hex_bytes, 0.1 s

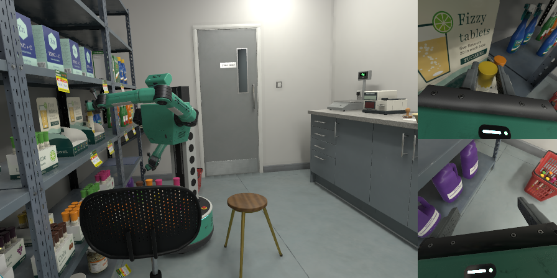R -556 638 2294, -34 57 75, 77 -29 57, 110. L -769 68 1711, -71 27 65, 67 0 74, 33. Base. Camera 1170, -1 17 99, 100 5 0

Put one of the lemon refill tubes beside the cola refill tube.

8008008008008008000008017CA834800800800BEB800800800
